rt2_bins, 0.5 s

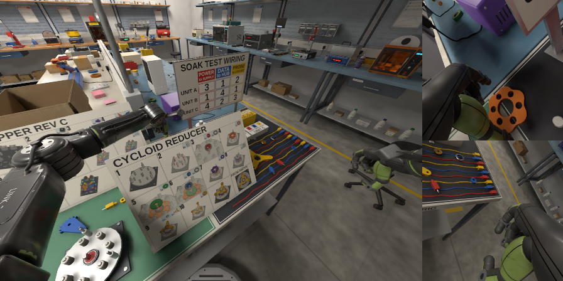R 352 -442 1034, 0 -1 -100, 97 -25 0, 23, tips 16 21 107, 17 74 108, 6 43 74, -10 40 66, -21 39 60. L 673 235 928, 1 0 -100, -94 -34 -1, 63, tips 15 6 125, 15 -100 125, 6 -44 74, -10 -40 66, -21 -39 59. Base. Head 0 41. Camera 106 -1 1396, 75 0 -66, 0 -100 0

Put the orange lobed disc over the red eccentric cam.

0 128 128 128 128 128 128 193 128 128 128 128 128 128 128 128 128 128 128 128 128 128 128 137 124 103 128 127 130 88 128 128 128 128 128 128 128 128 128 128 128 128 128 128 128 128 128 128 128 128
